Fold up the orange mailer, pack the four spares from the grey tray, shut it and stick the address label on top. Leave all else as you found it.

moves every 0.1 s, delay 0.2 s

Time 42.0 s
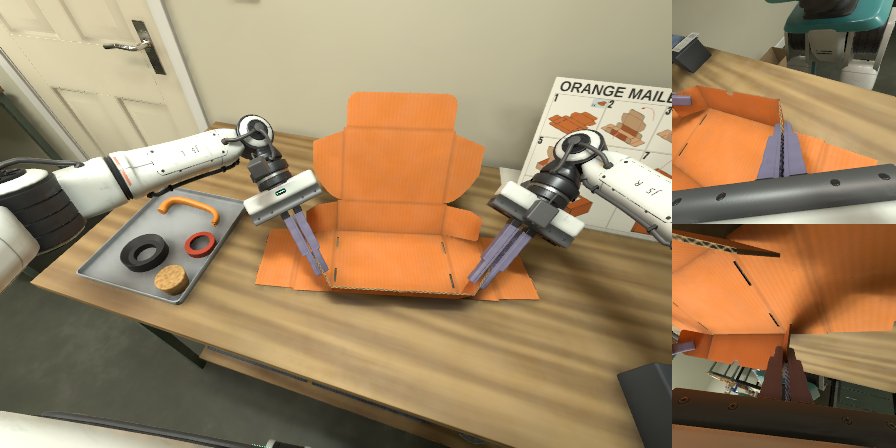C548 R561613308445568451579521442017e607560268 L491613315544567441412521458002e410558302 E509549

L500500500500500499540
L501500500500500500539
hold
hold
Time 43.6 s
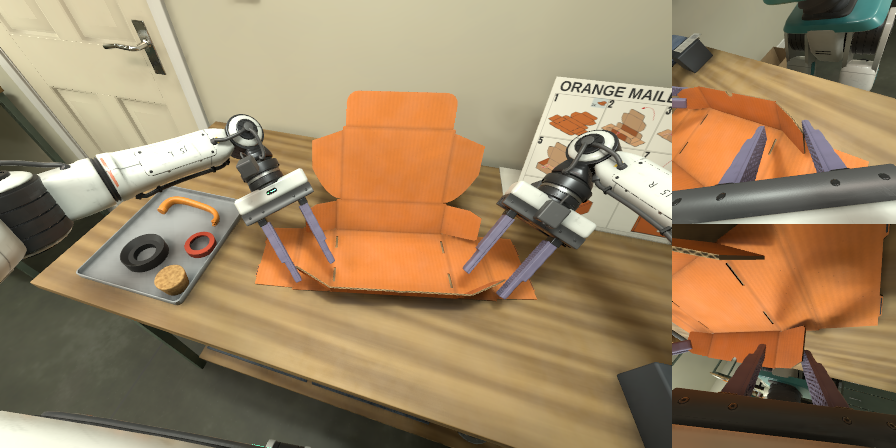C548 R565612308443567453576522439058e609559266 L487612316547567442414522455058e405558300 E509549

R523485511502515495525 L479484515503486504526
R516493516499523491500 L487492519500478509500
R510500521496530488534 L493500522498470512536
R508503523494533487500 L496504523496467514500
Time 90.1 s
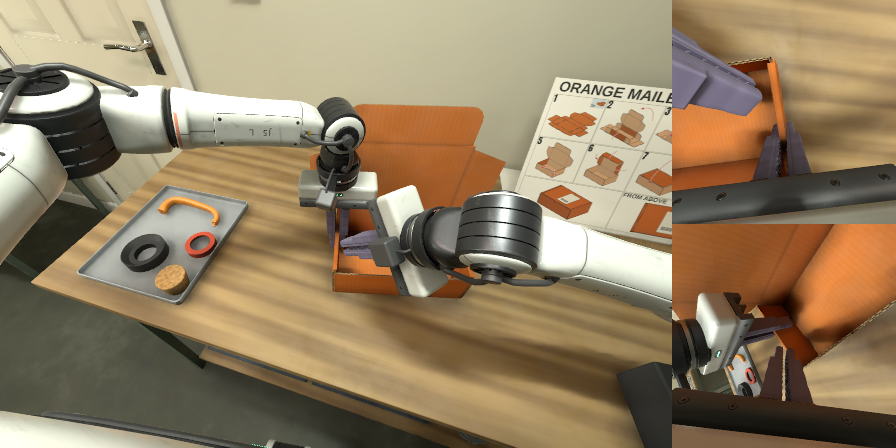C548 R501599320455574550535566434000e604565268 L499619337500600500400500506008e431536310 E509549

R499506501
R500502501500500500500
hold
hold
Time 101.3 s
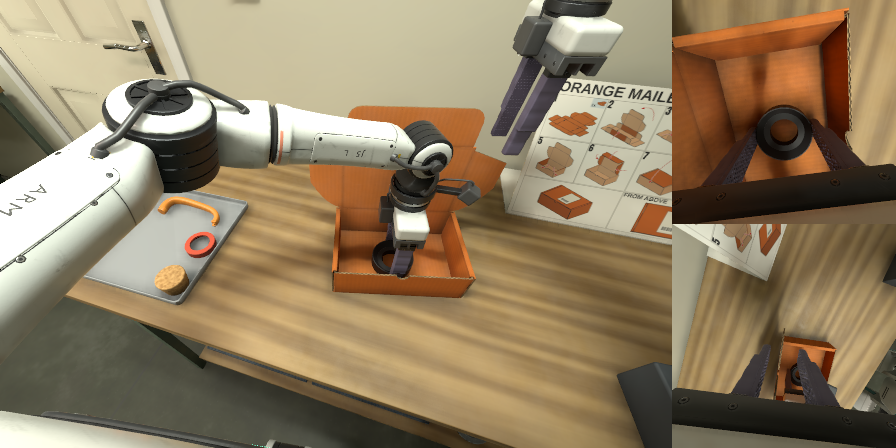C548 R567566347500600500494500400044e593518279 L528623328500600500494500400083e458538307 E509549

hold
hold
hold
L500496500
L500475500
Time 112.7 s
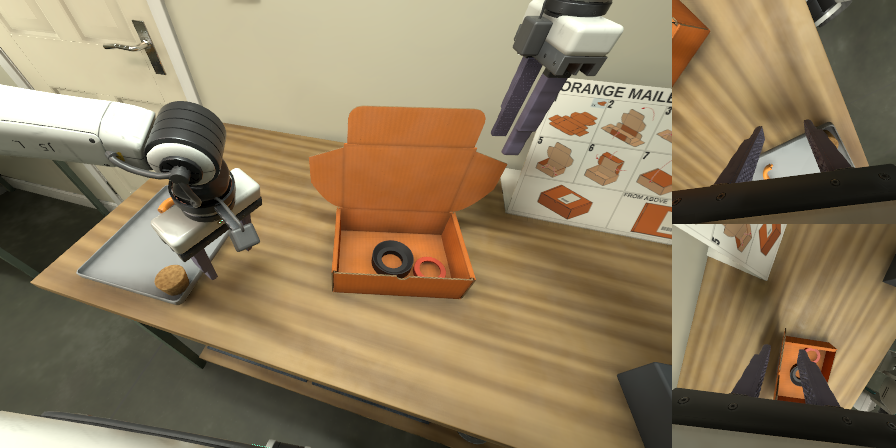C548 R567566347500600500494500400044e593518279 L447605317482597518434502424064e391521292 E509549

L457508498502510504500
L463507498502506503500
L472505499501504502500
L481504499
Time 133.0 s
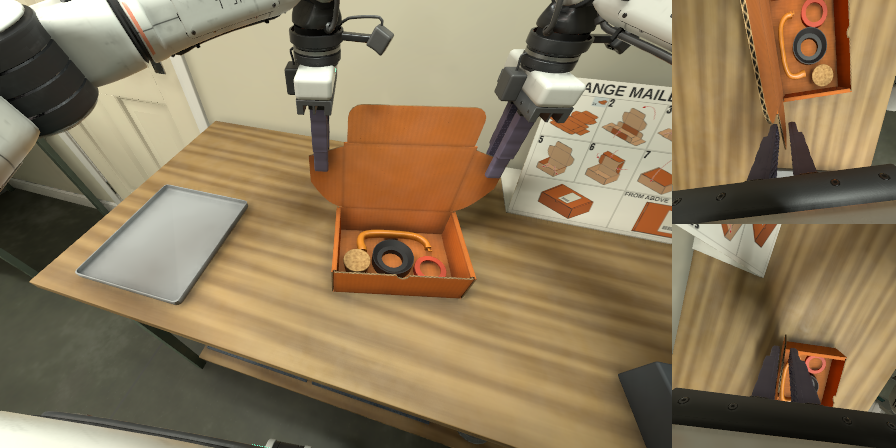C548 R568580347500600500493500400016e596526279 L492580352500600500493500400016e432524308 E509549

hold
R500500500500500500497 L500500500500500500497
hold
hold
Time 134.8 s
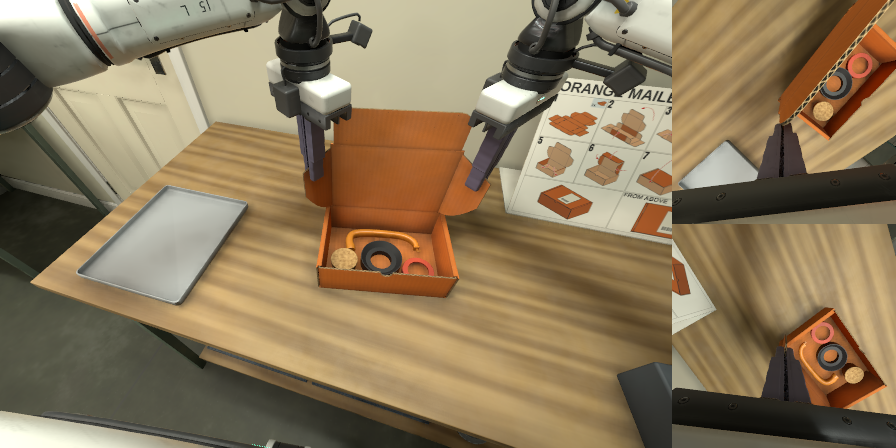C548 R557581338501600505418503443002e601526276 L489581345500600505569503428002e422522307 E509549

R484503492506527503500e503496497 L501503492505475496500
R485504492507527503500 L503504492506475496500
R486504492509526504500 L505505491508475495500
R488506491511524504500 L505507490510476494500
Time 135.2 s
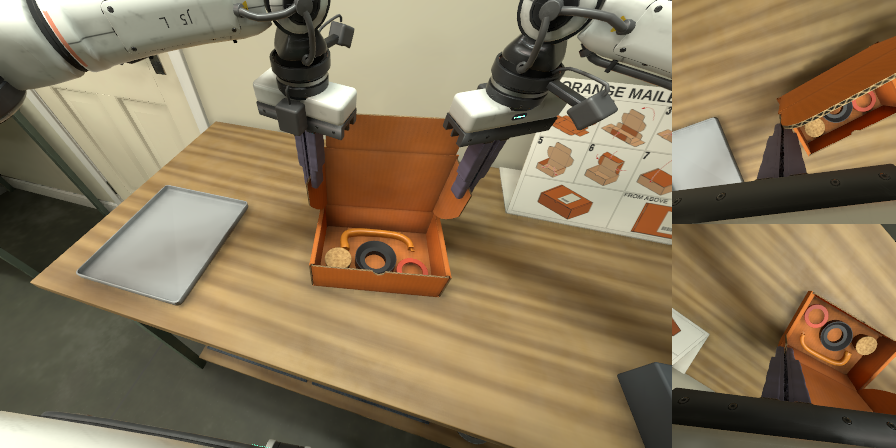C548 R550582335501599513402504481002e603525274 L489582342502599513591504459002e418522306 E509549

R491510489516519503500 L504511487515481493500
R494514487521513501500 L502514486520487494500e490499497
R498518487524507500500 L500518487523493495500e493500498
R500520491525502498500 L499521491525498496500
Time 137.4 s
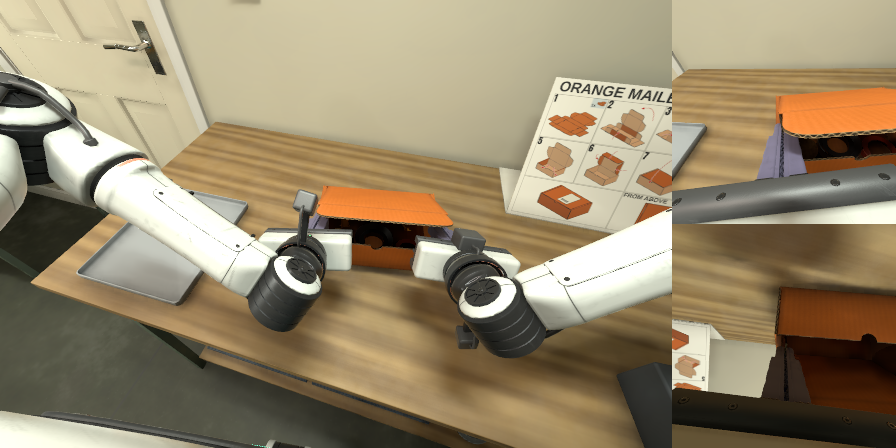C548 R546603333510550586401494515002e594519278 L492602340511550586599494491002e422537308 E509549

hold
R500499500500500500518 L500500500500500500518
hold
hold
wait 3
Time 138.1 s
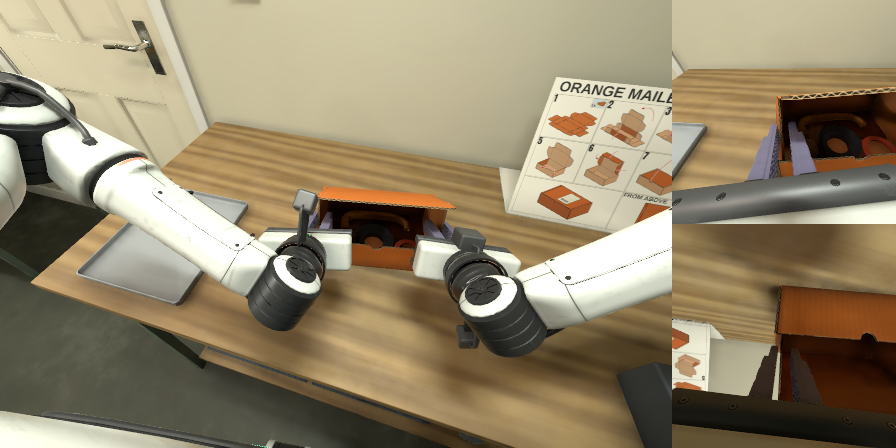C548 R546602334510550586401494515020e595518278 L492602340511550586599494491020e421536308 E509549

hold
R501495494499500500500e506500496 L498494494499500501500
R502485484497499498500e516496489 L496485485497501503500
R510479482494498497500e529490477 L488479485495502504500
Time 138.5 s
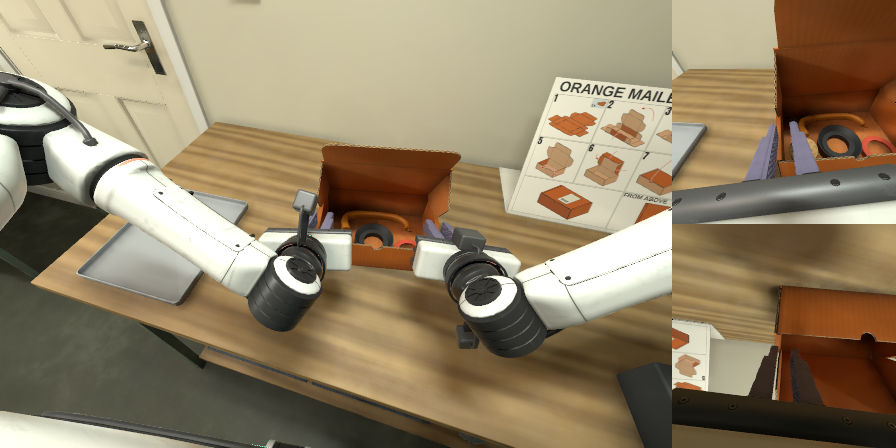C548 R546602333511550586401494515020e595518278 L491602340511550586599494491020e422537308 E509549

R521479487490498498507e543488462 L477478492491502504506
R526483498486497501500e550491450 L474479500489505506500
R526488509482495505521e545497447 L479480503488511509518
R521493519480494509500e534504457 L487483505488517511500
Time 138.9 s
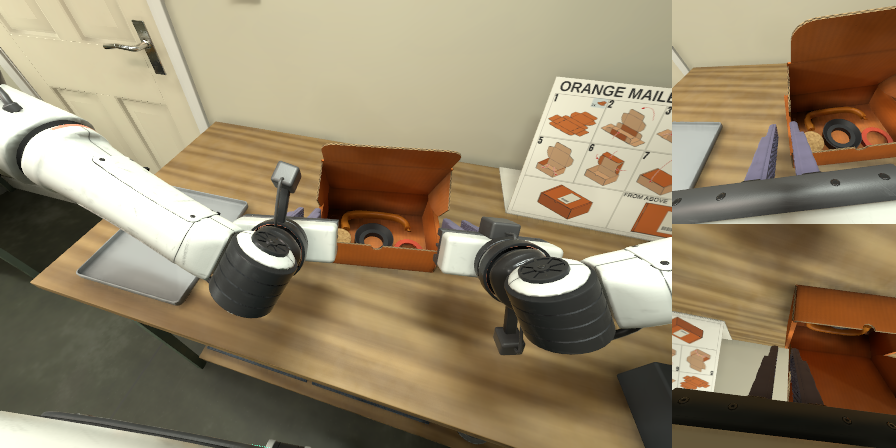C548 R552594327510560580401499513020e606515268 L484593335510559580599499488020e414529306 E509549

R514496527479493513500e519510476 L496484506489521513500
R509498531479493515514e508514494 L500484507490524514512
R509499531478493516500e499517510 L501484506491525514500
R508499529478493515514e491516521 L501485505491525513512
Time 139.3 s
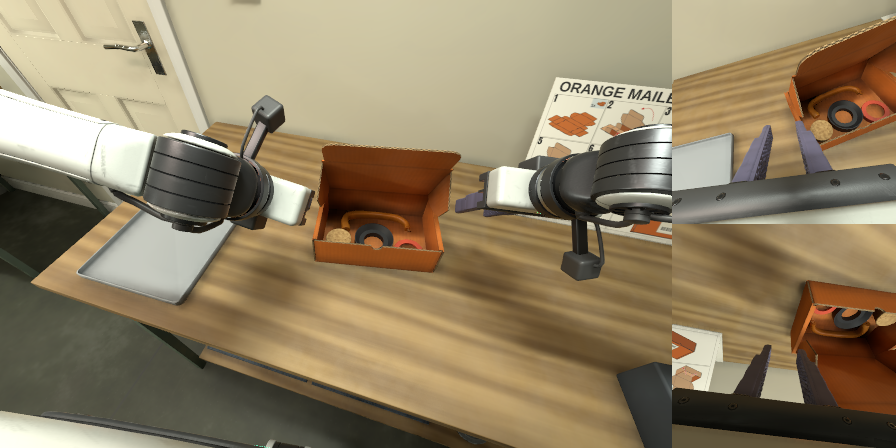C548 R560591337493581559401486507051e621516251 L480586337517574565591512462048e397517295 E509549

R505500528481493514500e483513529 L501486505491524513500
R502502528484494512500 L500486505491523513500
R498506530487495510500 L499485505491523514512
R491516535491497507500 L499484505490526515500
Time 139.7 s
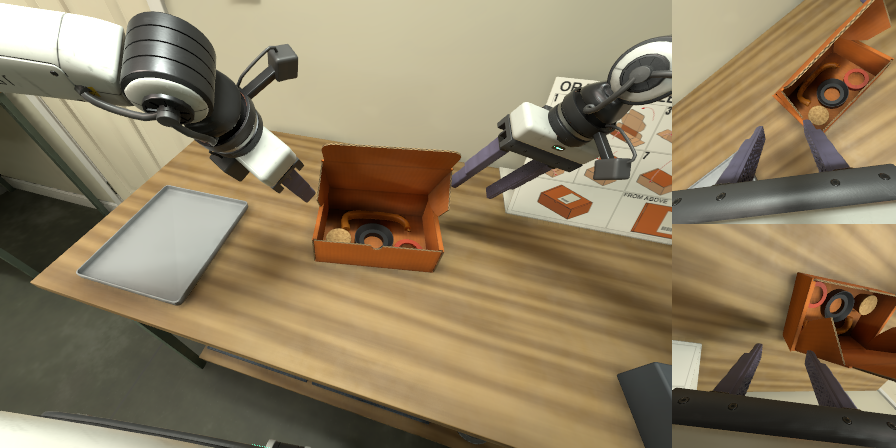C548 R563590349469590530406466504069e617523259 L480579340522585547568521430062e393510290 E509549

R483526537495499504500 L498483505489528516512
R476530534 L498482505489529516500
R470531526 L500482505489529515512
R465529518 L503483504490527513500
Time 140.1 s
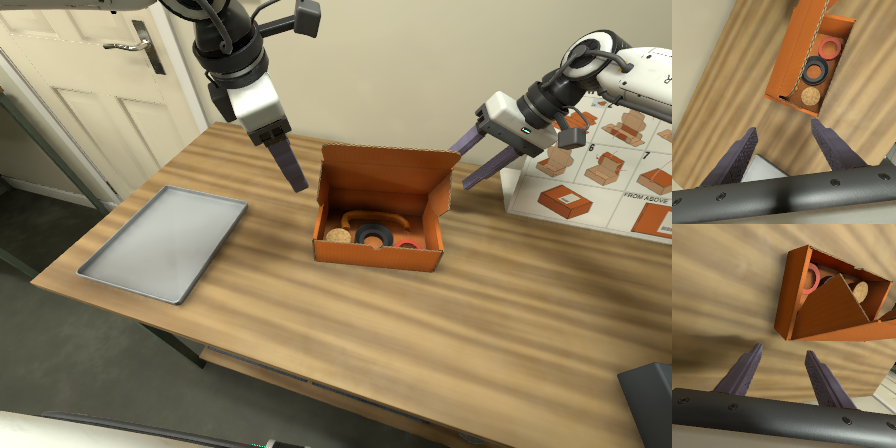C548 R557598363459590516410457505069e601531277 L480571342516595525531520407086e399506292 E509549

R465526511 L513486503490522510500
R468521506 L528491501491515505500
R474516502 L542499497492508500500
R481510499 L551504492493503496500e540504509
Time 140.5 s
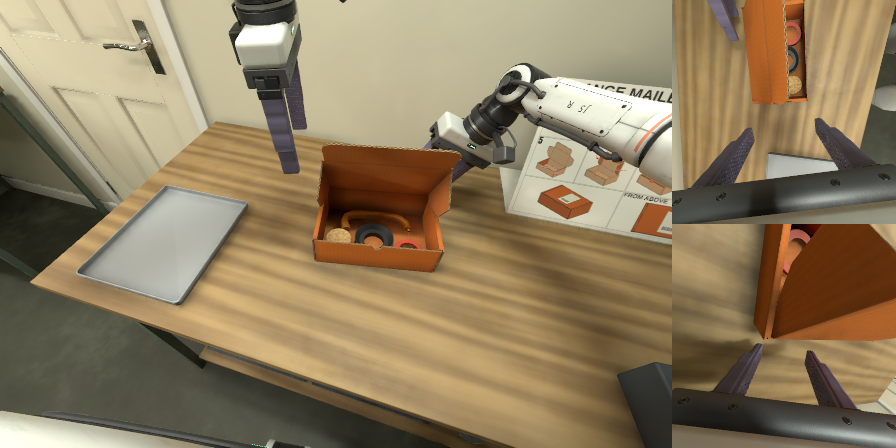C548 R542610370459590517409458505069e586539285 L484565344505600506493506400098e415504299 E509549

R486507496 L552510487494501494503
R488505495 L548517482495500494500
R492503495 L541522479496499495500
R496501498 L533525478496499498500
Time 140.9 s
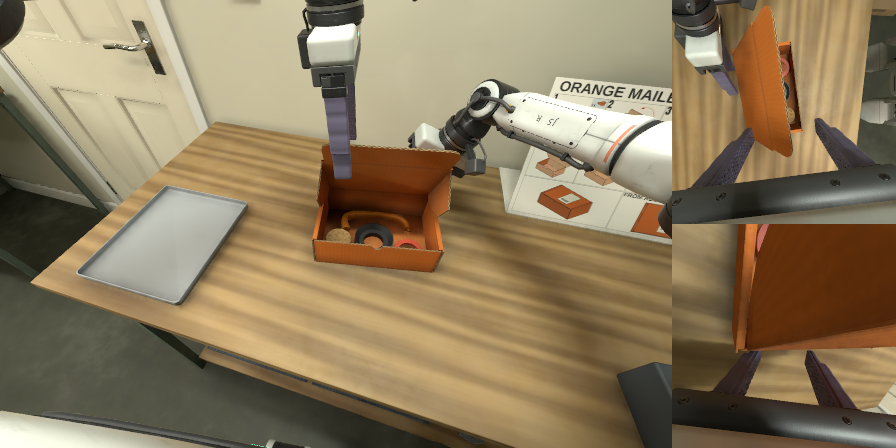C548 R534615369460590518409458505069e582541287 L505568339511599494488496401100e432506303 E509549

L525526478496500502500
L518527481495501505500
L513526484495501506500
L508524488496501506500
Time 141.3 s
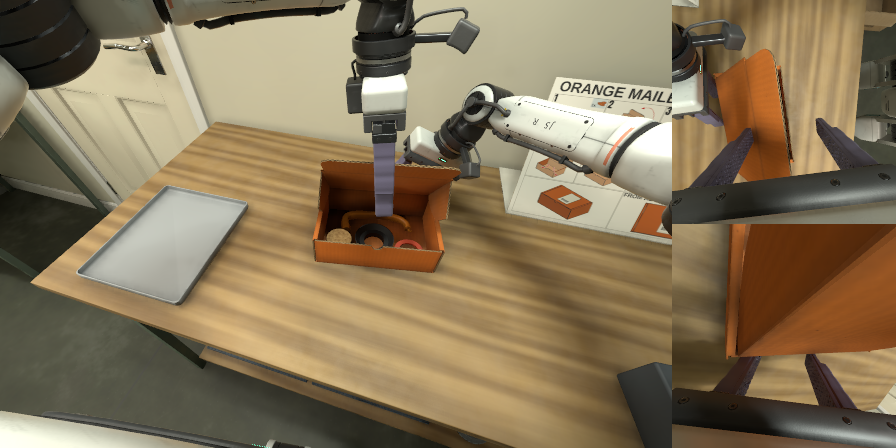C548 R532615369460590518409458505069e583541286 L518578330511599488489489401101e442512305 E509549

L505521490496501506500
L503520492496501506500
L502516493497501505500
L501508497
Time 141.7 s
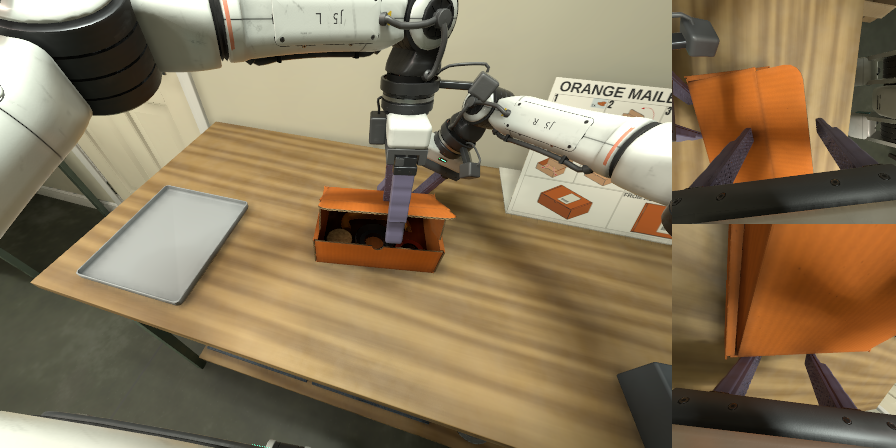C548 R532615369460590518409458505069e583541286 L521588324501598482489482402101e452517306 E509549

hold
L500501500
L500501500499500500500
hold
hold
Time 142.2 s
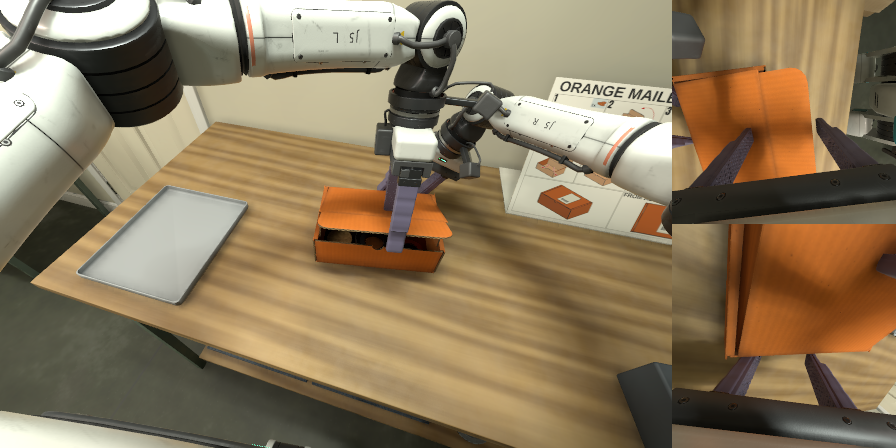C548 R532615369460590518409458505069e583541286 L522591323497598480489480403101e455519305 E509549

L501504502
L502508504501500500500
L502510506505500499500
L501510506509500499500
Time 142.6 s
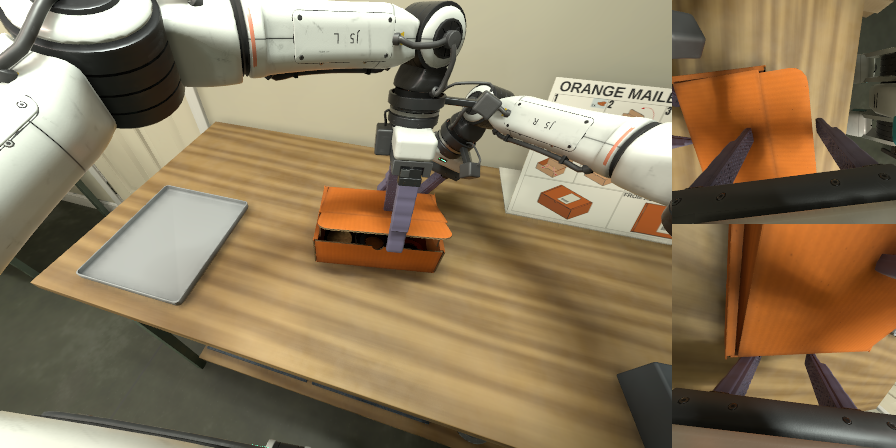C548 R532615369460590518409458505069e583541286 L522591323497598480489479403101e456520305 E509549

L500509505512500499500e491488499
L500508506515500498500
L500508507516500498500
L500508508517499498500
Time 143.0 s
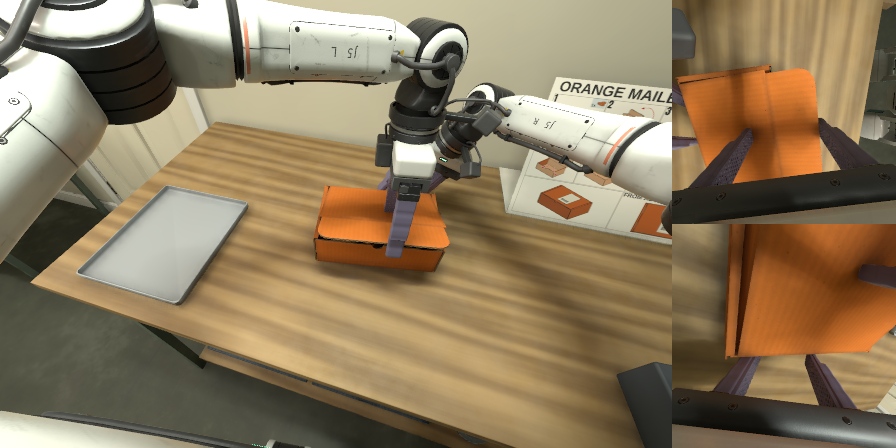C548 R533615369460590518409458505069e583541287 L523595325498600491488491401102e454518305 E509549

L501507511517499498497
R498502497499499500500 L501505514517499498500
L501502520514499498500
L502498526511499498500
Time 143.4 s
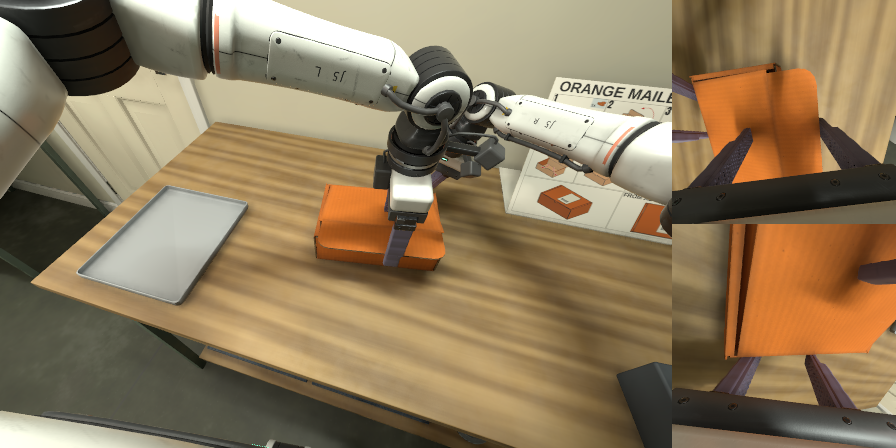C548 R533615370460590519409458505069e583541287 L523599326501599513488513402104e451512304 E509549

L502497531
L502500529502499500500
R495502492 L501506528496499500507
L501511525492499500507
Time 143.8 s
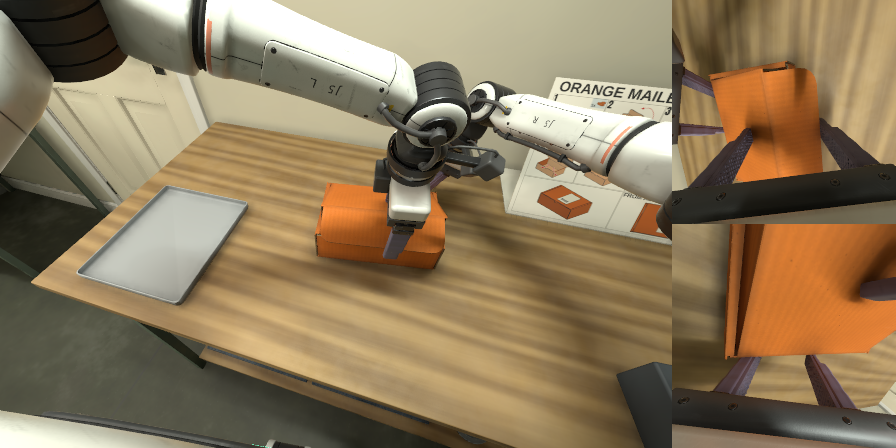C548 R534615371460590519409458506069e582541287 L524598332503596527488527404103e451510304 E509549

L500513516490498501500
L499517511489499501500
L499518505488499501500
L499514498488499501500
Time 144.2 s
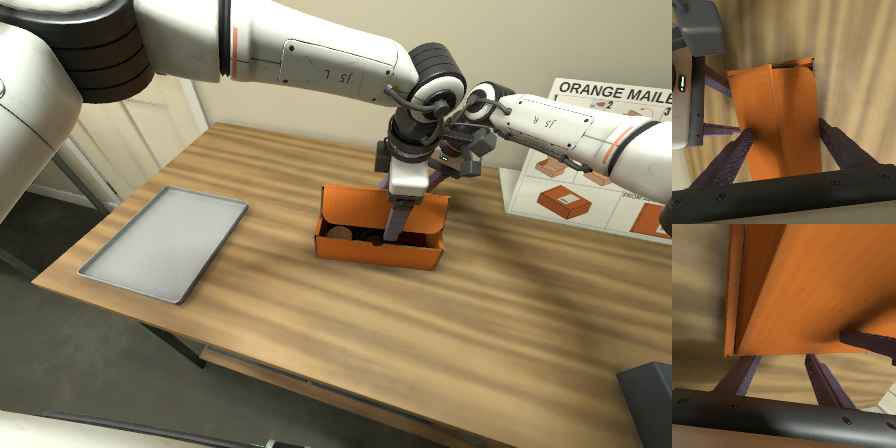C548 R533615370460590519409458505069e583541287 L525599341502597523488523403101e454514305 E509549

L498512494489500501500
L499512493491500500500
L499512494492500501500
L499510496494500501500
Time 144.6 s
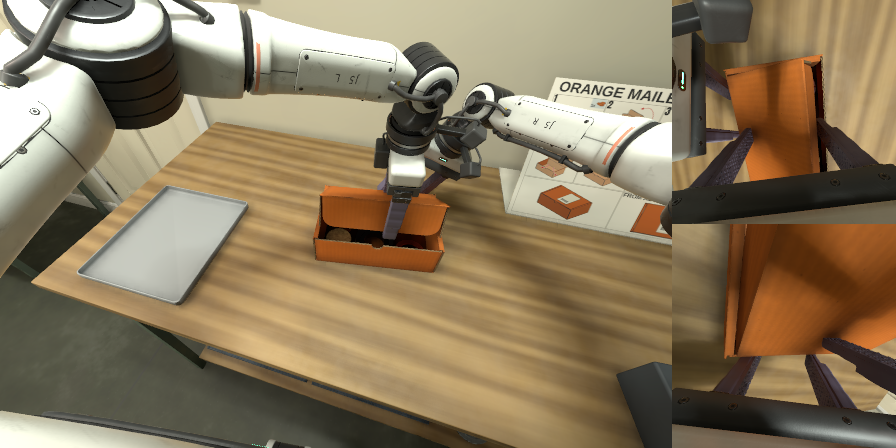C548 R533615369459590518409458505069e583541287 L525602342501599513488513401101e456520306 E509549

L499508497495500500500
hold
L499507498
hold
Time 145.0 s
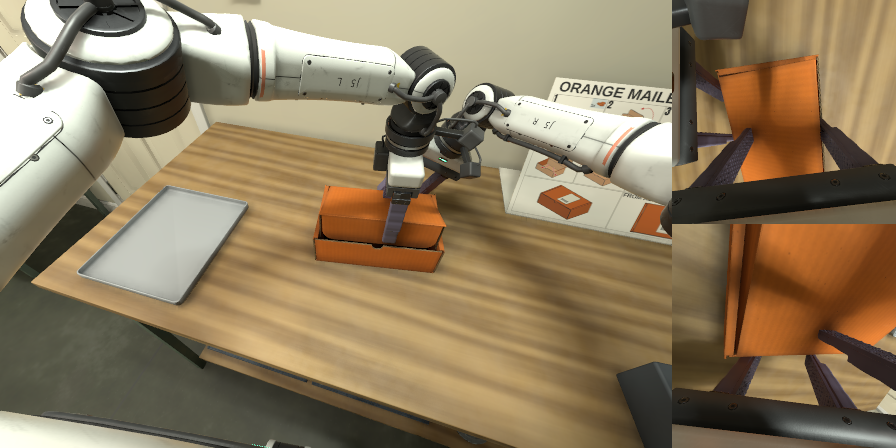C548 R533615369460590518409458505069e583541287 L525604341501600508488508401101e457522306 E509549

hold
L499502494499500500500
L498497490501500500500
L497493484502500500500
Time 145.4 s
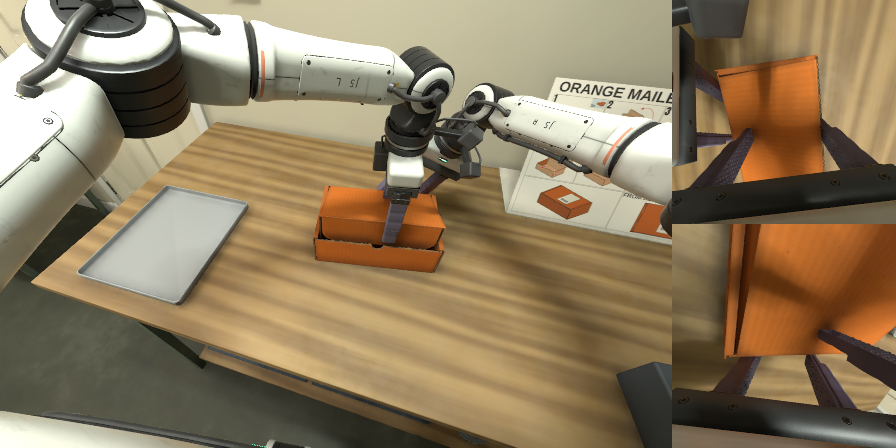C548 R532615369460590518409458505069e583541287 L525604341501600508488508401101e457522306 E509549

L497490479503500500500
L497489476502500500500e491480496
L498490474502500500500
L497493475
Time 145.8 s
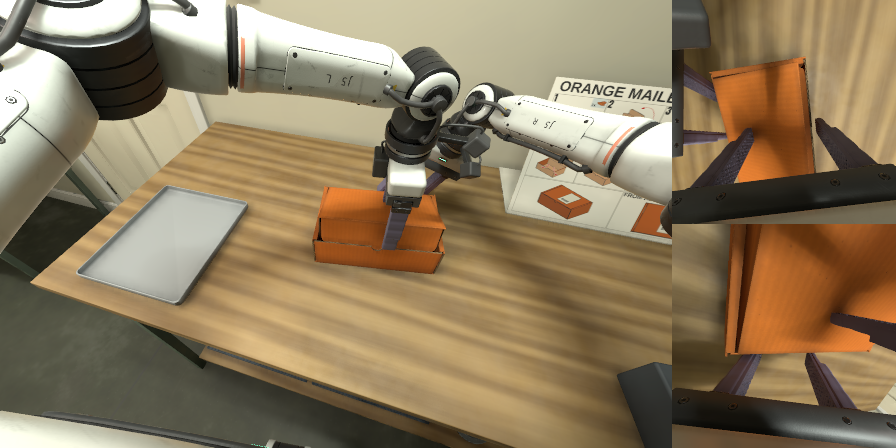C548 R532615368459590517409458505069e583541286 L523601334501599511488511401099e453517305 E509549

L497497478
L498505485500500499500
R501499501 L500513490
R508492503 L499517493
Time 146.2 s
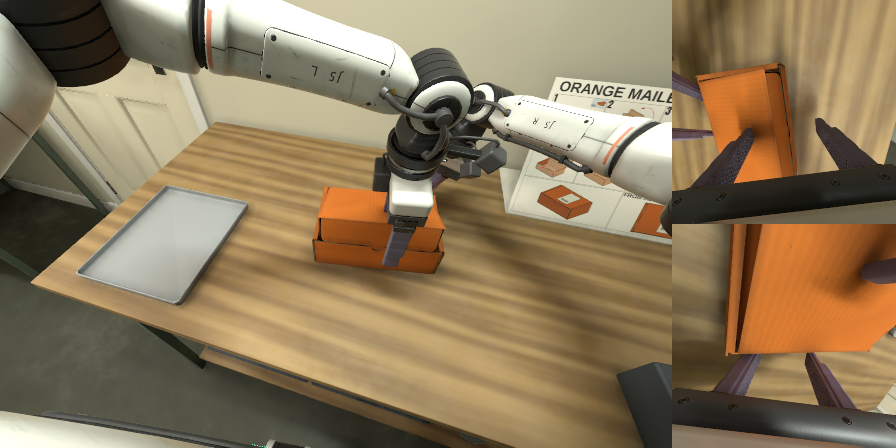C548 R532615368459590517409458505069e583541286 L522598324501599514488514402100e450510304 E509549

R515484505 L500517495499500501500
R521479505 L500515497
R524477502 L500514498
R528473499 L500513499
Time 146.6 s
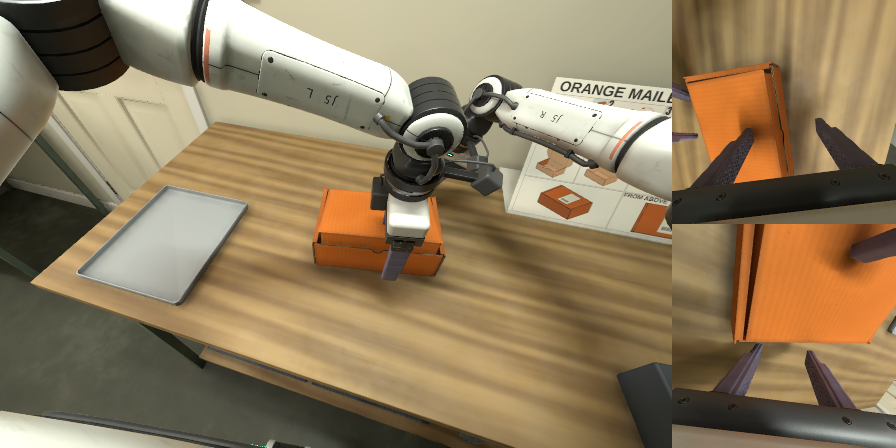C548 R536612370459590517409458505069e583539286 L522604321502599515488515402100e450512304 E509549

R531471496 L500511500
R534469494 L500509500
R534469492 L500508500
R535469493 L500506500
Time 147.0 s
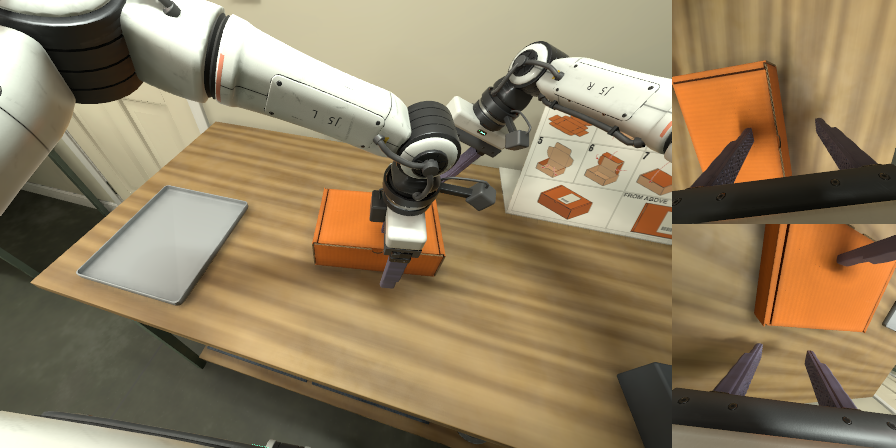C548 R548600369459590518409458505069e589534284 L522609320501599514488514402099e451514305 E509549

R532471494
R520483496
R507495499
hold
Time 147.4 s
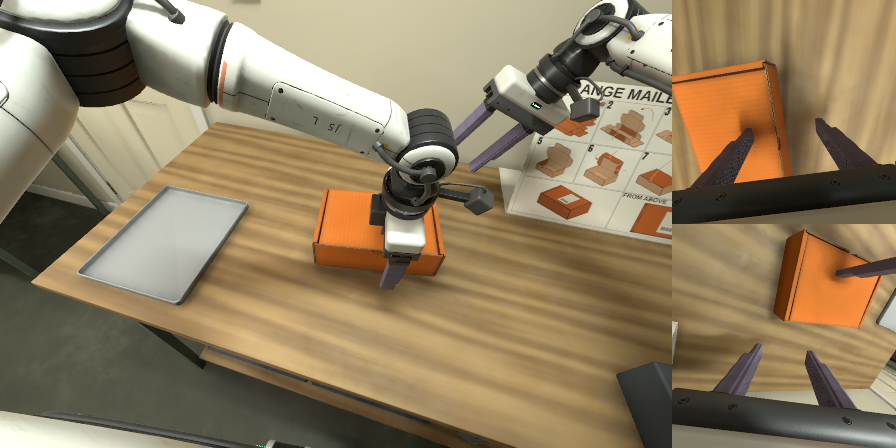C548 R562587366459590518409458505069e596528280 L522610321502599516489516402099e452515305 E509549

hold
hold
hold
R501502501
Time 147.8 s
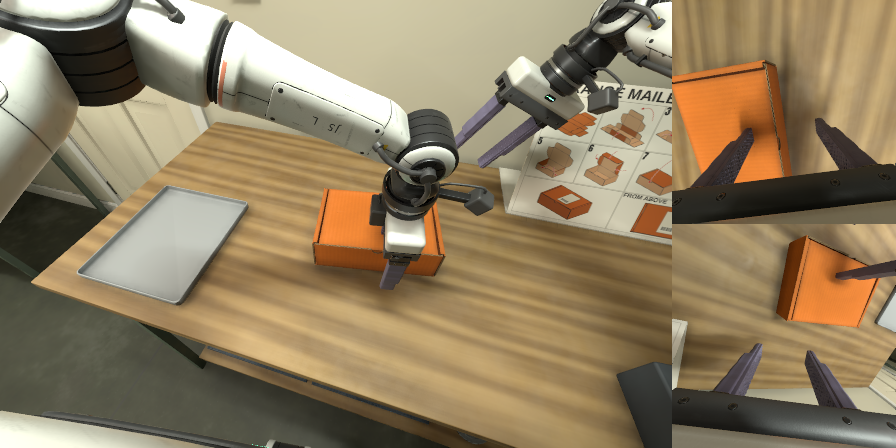C548 R564585366460590517409458505069e597528279 L522610321502599516489516402099e452515305 E509549

hold
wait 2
E492500
E468500
E435500
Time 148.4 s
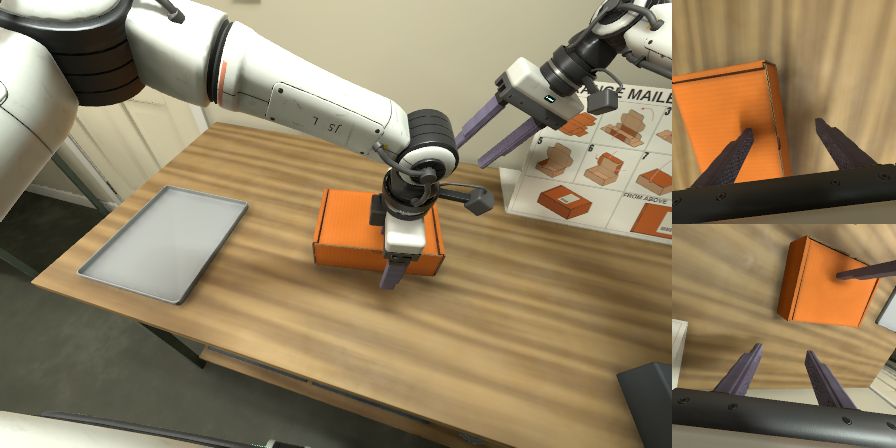C548 R564585366460590517409458505069e597528280 L522610321502599516489516402099e452515305 E508549

E406500
E393500
E400500
E426500
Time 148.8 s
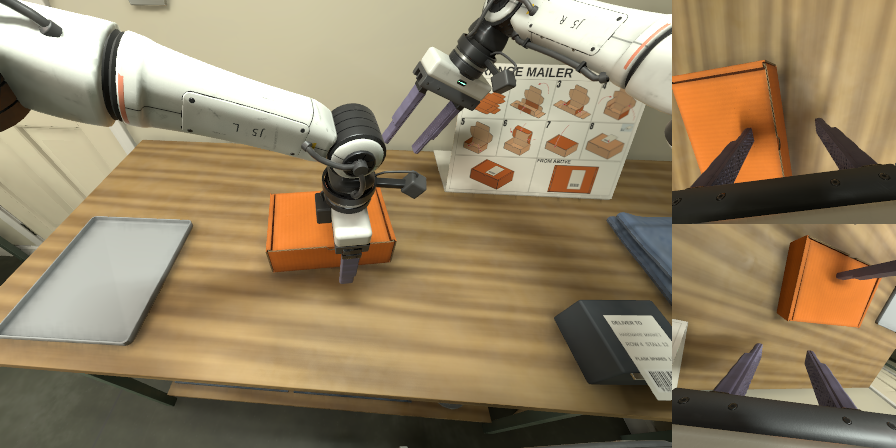C548 R523585379456590506412458479069e578528305 L495610324497599516516516403099e432515289 E492549

hold
hold
hold
hold
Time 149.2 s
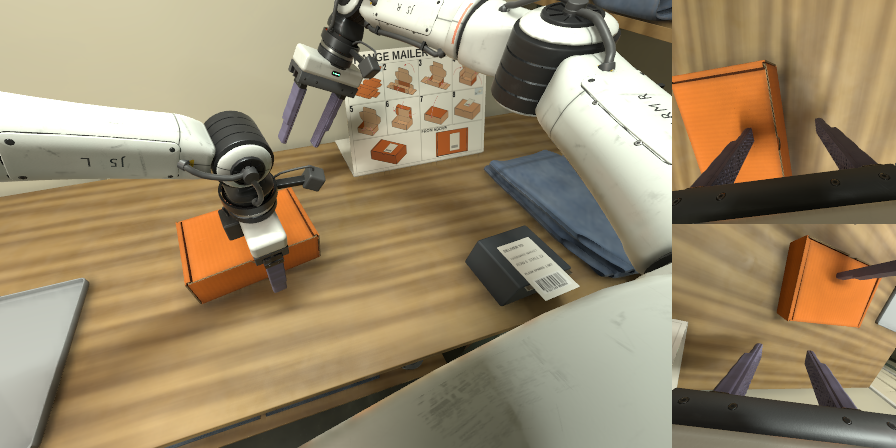C548 R476585380457590492422458454069e551528326 L466610319493599514545516412099e416515267 E475549

hold
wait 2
R512500498511490498493e524489499 L497485500
R524499495523479496500 L492467501499500498493
R530496491527475495500 L477463505501500496500
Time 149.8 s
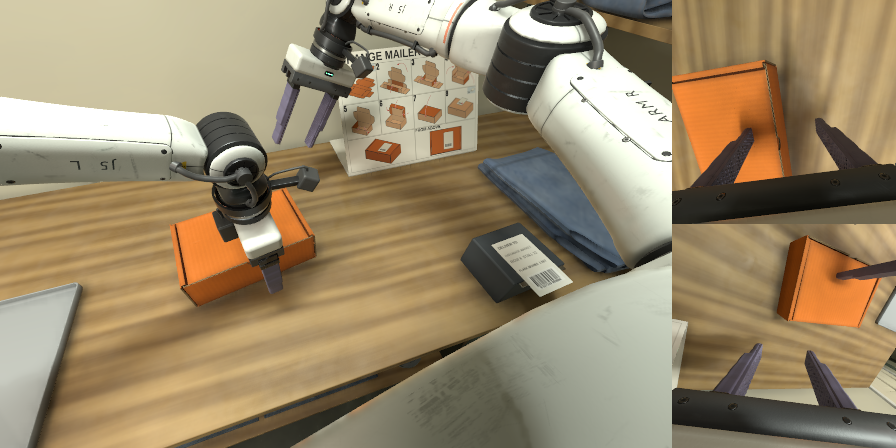C548 R475586379457590493423459451069e550528326 L465609318492599514546515412100e416514266 E474549

R528495491527475495500 L461473507501501495500
R526497492526475495493 L450480510502501494493
R526497492526475495500 L447482511503501494500
R527496492526475494493 L447482511503501494493e467503473
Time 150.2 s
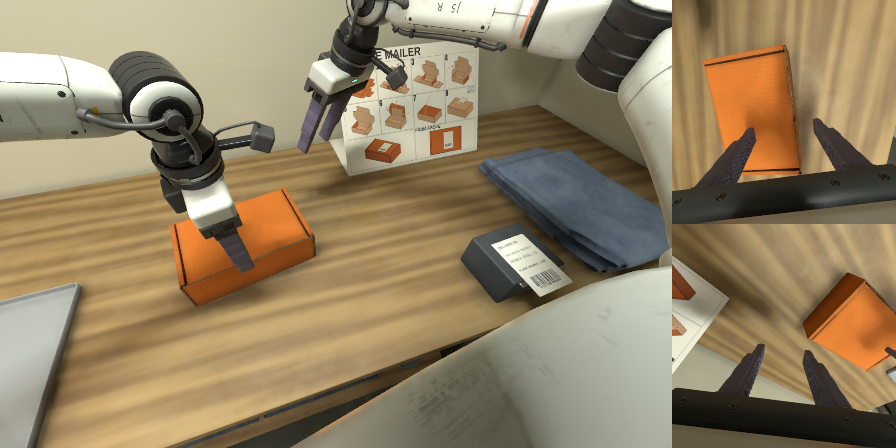C548 R487584376463591516446493416055e572521323 L453596321498599515546514412087e406510259 E474549

R526495491526475494500 L446482511503501495500e472504474
R525495491526475495493 L446483511503501495493e475506475
R524495491526475495500 L450485509503501495500e480508480
R524495491525476495493 L469490506502501497493
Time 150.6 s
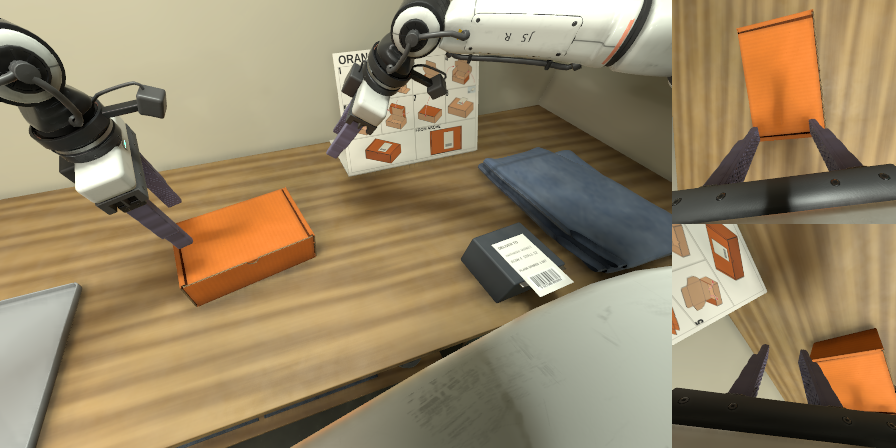C548 R499582373460584538482533407041e591521316 L429588326508598520546514412073e391512247 E474549

R524494491525476495500 L489497502
R524494491525477495500 L500500501500500500493
R521495491523479496500
R512497494514487497500 L500500500500500501493
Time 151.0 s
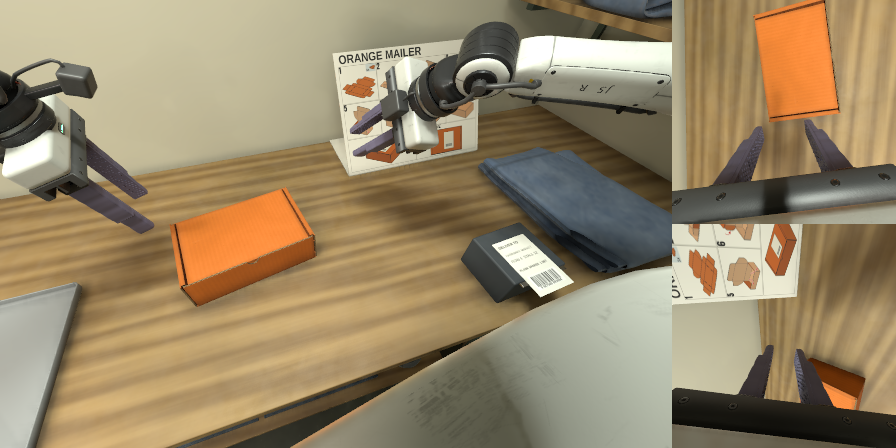C548 R509579369449569551517566427034e609529303 L418584328512597522545514412059e386514242 E474549

hold
R500501501500499499497 L500500500500500500493
R500501501499500500497
R500500500 L501500500500500500493
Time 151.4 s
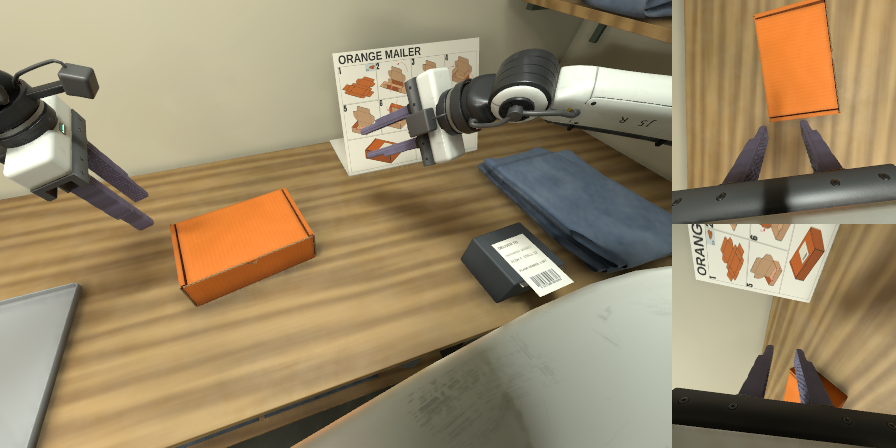C548 R514578367443562554529577443034e618534293 L418584328512597522545514412045e386514242 E474549

hold
L500501500500500500493
hold
L500500500500500500493
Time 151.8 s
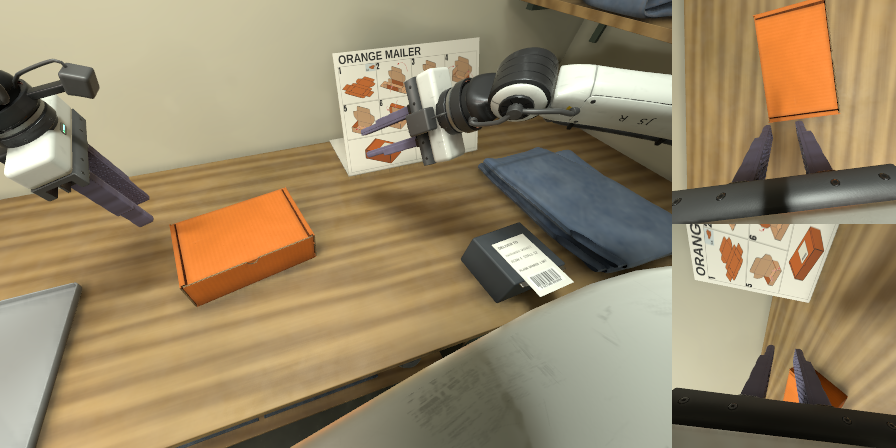C548 R514578367443562554529577443031e618534293 L419584328512597522545514412031e386514242 E474549

hold
L500500500500500500493
hold
L500500500500500500493
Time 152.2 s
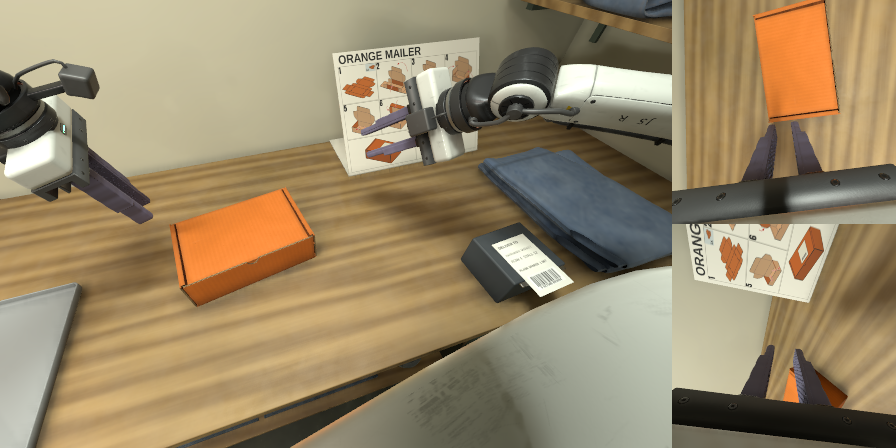C548 R514578367443562554529577443031e618534293 L419584328512597522545514412017e386514242 E474549

R500499499
L500500500500500500497
hold
L500500500500500500497
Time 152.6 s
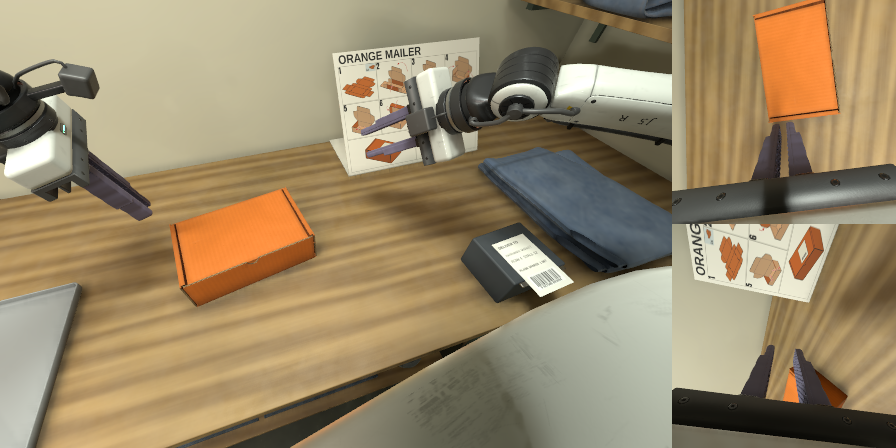C548 R514578367443562554529577443031e618534293 L419584328512597522545514412004e386514242 E474549

hold
B499500499
B495500489
B487500472
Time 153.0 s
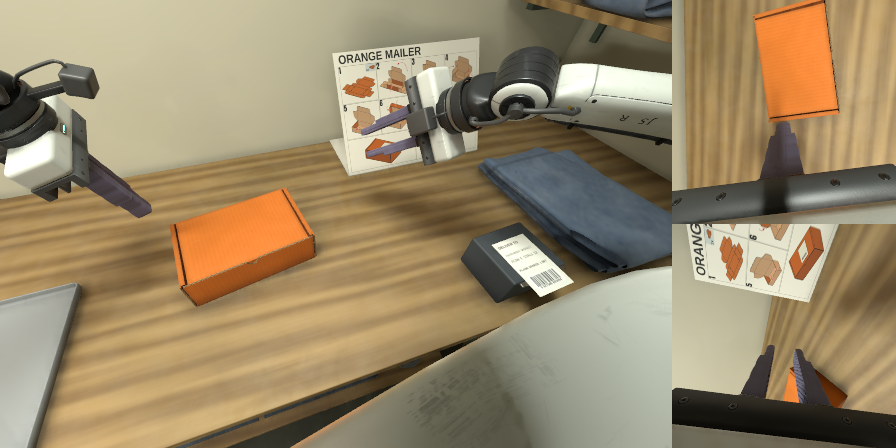C548 R514578367443562554529577443031e618534293 L419584328512597522545514412000e386514242 E474549

R502500500 L502499500 B480501455
R503499499 B476501446
R502500499 B477501448
B482501459
